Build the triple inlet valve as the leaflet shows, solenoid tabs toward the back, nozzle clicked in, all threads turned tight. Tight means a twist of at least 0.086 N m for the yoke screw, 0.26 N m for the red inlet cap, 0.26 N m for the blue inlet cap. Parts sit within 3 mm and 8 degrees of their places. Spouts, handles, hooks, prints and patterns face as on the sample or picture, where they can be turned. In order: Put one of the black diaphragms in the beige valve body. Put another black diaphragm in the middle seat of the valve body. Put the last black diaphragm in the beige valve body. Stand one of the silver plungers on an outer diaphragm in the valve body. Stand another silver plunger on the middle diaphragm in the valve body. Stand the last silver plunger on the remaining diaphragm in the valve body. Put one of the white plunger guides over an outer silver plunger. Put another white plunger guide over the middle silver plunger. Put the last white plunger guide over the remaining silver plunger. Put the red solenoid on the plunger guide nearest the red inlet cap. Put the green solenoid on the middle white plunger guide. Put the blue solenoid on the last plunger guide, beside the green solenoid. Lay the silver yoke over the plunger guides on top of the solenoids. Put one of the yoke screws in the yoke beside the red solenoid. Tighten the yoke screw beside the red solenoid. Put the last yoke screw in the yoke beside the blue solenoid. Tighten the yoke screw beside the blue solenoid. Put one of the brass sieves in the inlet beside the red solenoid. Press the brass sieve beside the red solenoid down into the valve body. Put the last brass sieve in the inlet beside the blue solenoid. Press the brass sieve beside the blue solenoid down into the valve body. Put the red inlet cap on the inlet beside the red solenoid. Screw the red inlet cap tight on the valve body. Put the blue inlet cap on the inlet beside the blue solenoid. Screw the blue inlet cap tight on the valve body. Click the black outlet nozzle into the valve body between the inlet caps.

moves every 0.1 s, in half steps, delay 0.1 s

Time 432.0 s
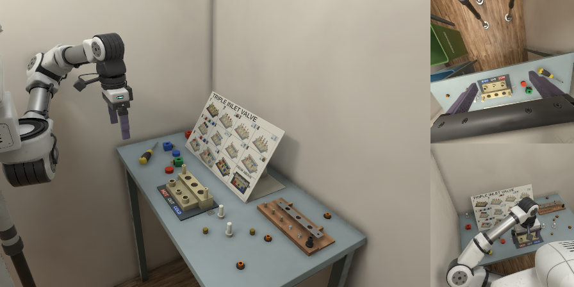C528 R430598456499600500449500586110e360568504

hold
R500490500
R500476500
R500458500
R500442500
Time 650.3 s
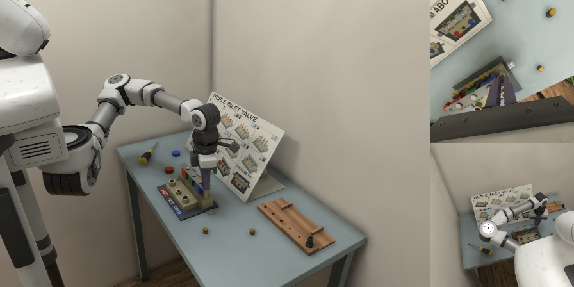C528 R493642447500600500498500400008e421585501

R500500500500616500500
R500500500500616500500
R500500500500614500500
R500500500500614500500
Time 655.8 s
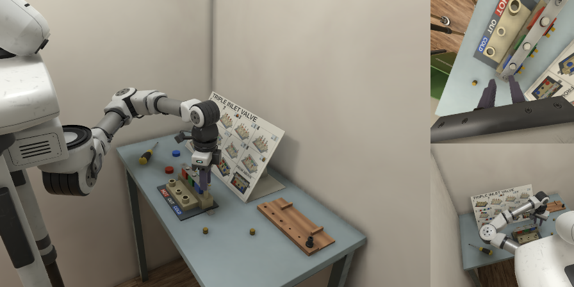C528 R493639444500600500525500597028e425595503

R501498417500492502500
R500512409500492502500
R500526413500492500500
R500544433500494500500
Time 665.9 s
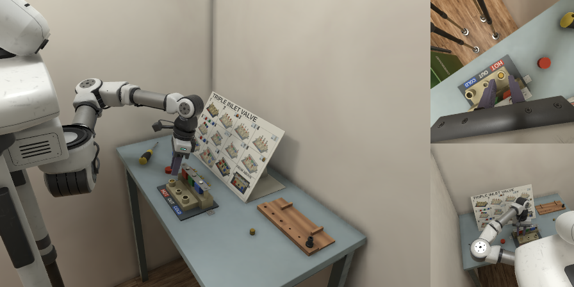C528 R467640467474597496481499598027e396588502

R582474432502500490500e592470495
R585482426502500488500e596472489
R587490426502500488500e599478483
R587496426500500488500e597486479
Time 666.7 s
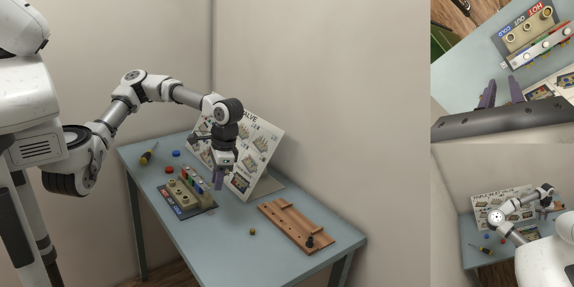C528 R505635435490599500481499598027e442578493

R584522430502500488500
R581532434502500488500
R569548444502500490500
R555560457501500492500
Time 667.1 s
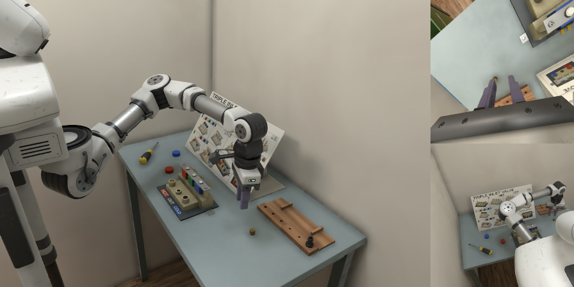C528 R522642421497600501481498598027e460580484

R533560476
R514554490
R504540499498500498500
R500526500
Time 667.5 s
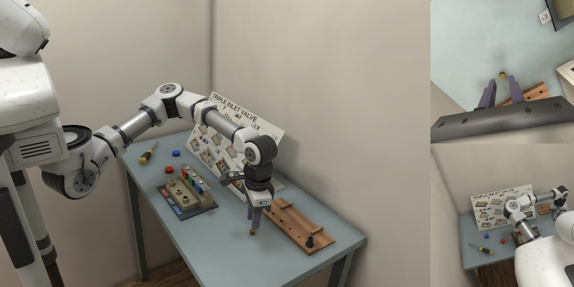C528 R526652418499600502481498598027e465585482

hold
hold
R500500502
hold
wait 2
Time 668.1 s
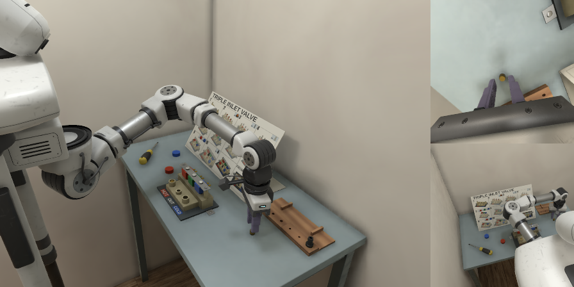C528 R527654418500600501481499598027e465586482

R502514500
R502524500500498500500
R500524500
R500516500
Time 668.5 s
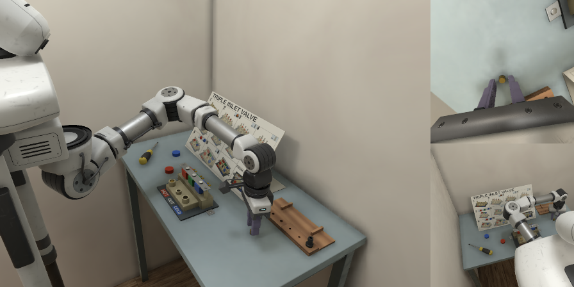C528 R527657418500600501481499598027e465588482

hold
hold
hold
R500500500500500500481
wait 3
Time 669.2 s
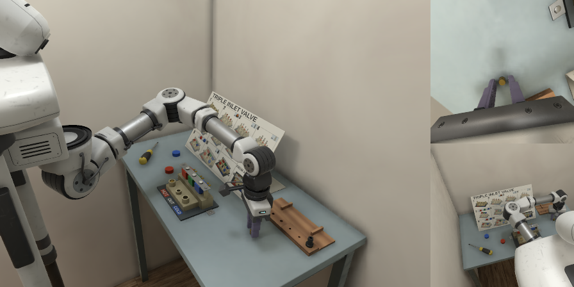C528 R527659418500600501481499598027e466589482

hold
hold
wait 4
R498492500
R494484501
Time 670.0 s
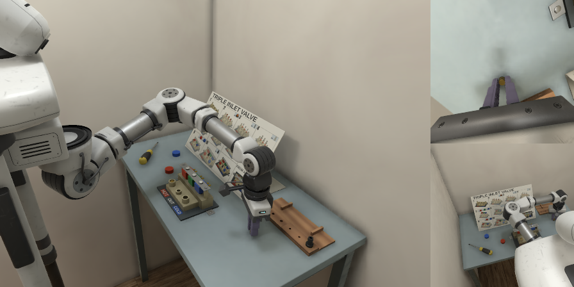C528 R527659418500600501481499598014e466589482

R477478506
R453476512e464476520
R431474520
R414474527
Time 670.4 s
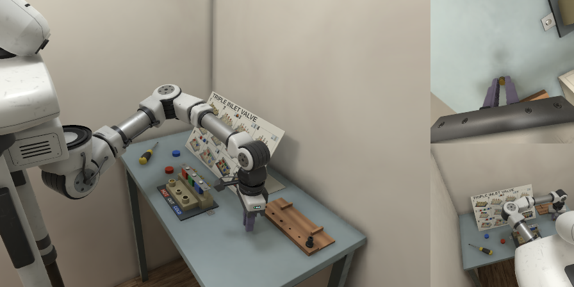C528 R522655419500600501481499598014e461585485

R407474532
R406472538
R407470542500502502500
R410470547
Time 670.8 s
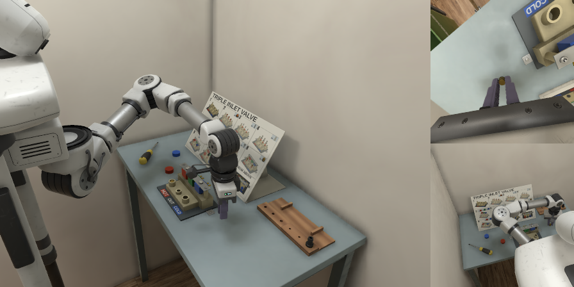C528 R500648427500600501481499598014e439580495

R415472552
R421476555
R435482555
R450492552
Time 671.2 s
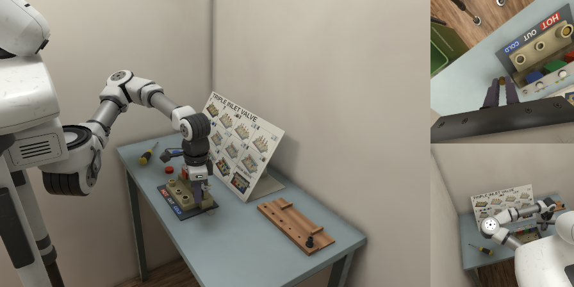C528 R485643436500600501481499598014e421580500

R470510539
R485524526e467510504
R496524513
R499518504
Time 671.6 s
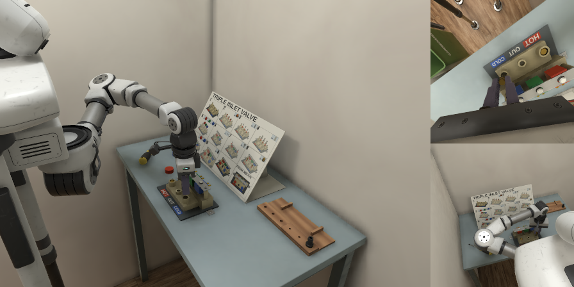C528 R477644444500600501481499598014e408583502

R500510500
hold
hold
R500502500
R500504500
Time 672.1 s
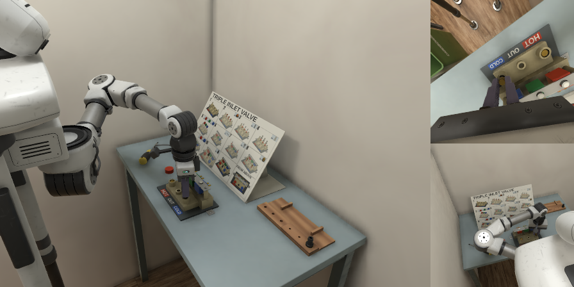C528 R477647445499600501481499598014e408584502

R500508500
R500510500
R500512500
R500512500
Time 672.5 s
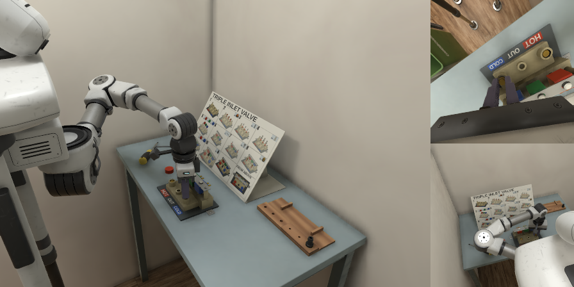C528 R477648445499600501481499598014e408584502

R500516500
R500518500
R500522500
R500524500
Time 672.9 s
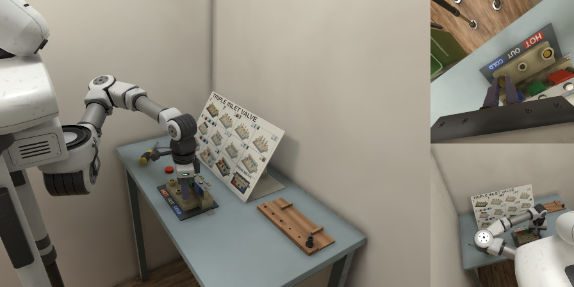C528 R477649445500600501481499598014e408585502

R498522500
R498516500
R498510500
R498502500
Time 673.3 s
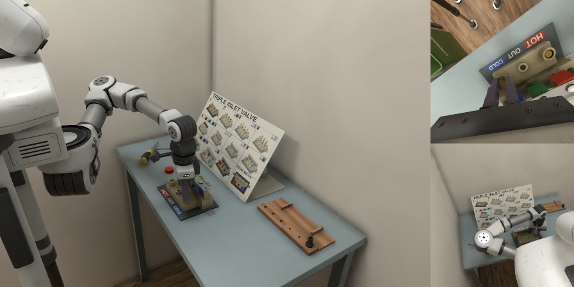C528 R477650445500600501481499598014e408585502

R498500500
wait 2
R498500500500500500510
R498500500500500500505
hold
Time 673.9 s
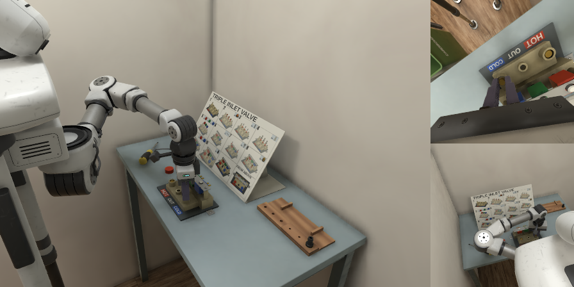C528 R477650445500600501481499598014e408585502

hold
hold
hold
hold
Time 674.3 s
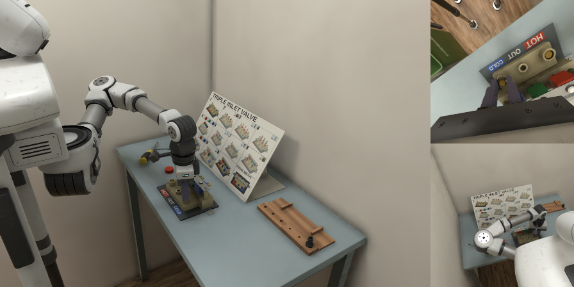C528 R477650445500600501481499598019e408585502

hold
R502494500
R502486500
R500486500
R498490502499500504500
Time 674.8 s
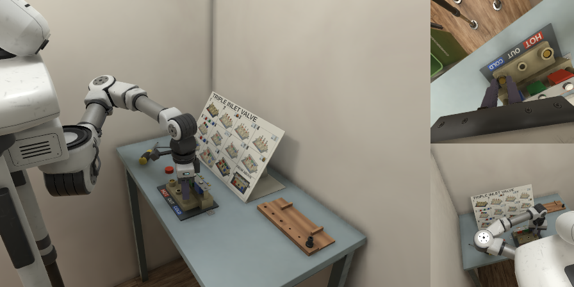C528 R477648445500600501481499598019e408585502

R495494507497500516500
R492494511495500530500
R489496514494500535500
R487500514494500535500
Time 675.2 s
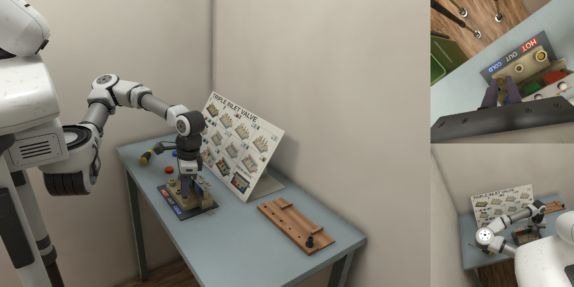C528 R476647447485599498481499598019e411584502

R492504509496500524500
R498508502
R500512500
R500514500
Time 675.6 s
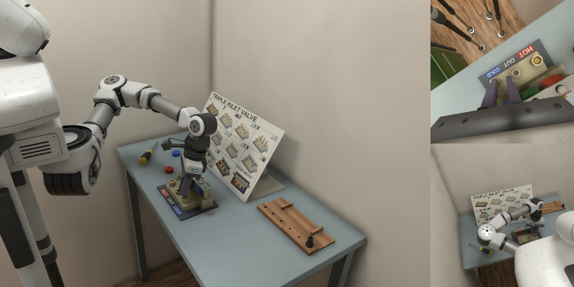C528 R474648448472596495481499598019e416584502

R500518500
R500524500
R500526500500500500500
R500526500
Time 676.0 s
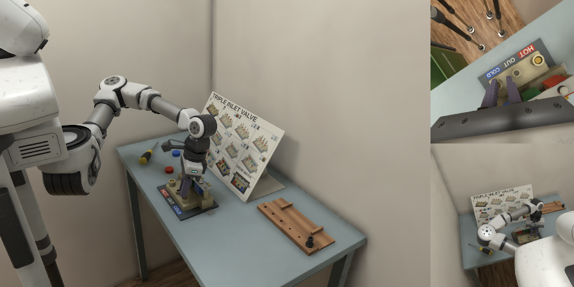C528 R474649448472596495481500598019e417585502

hold
hold
R500508500
R500502500
R500500500
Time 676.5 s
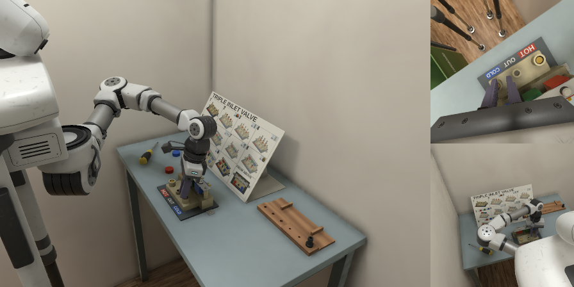C528 R474650448472596494481500598019e417586502

hold
hold
R502492500500500500526
R506478503
